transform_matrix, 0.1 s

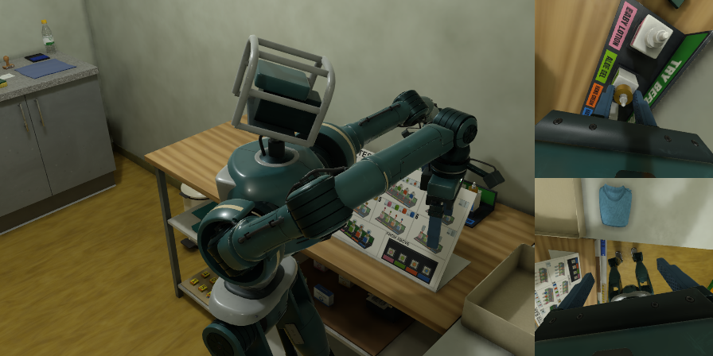R 413 -50 446, 0 0 -100, 0 -100 0, 110. L 215 765 104, 0 0 -100, 8 100 0, 33. Base. Camera 554 -971 1073, -43 75 -50, 88 47 -4
right matrix: 1.000 0.000 0.000 0.413 0.000 -1.000 0.000 -0.050 0.000 0.000 -1.000 0.446; gripper: 0.110
left matrix: -0.997 0.083 0.001 0.215 0.083 0.997 -0.005 0.765 -0.002 -0.005 -1.000 0.104; gripper: 0.033
base: 0.000 0.000 0.000

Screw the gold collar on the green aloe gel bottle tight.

left matrix: -0.996 0.086 0.001 0.215 0.086 0.996 -0.004 0.765 -0.001 -0.004 -1.000 0.104; gripper: 0.001
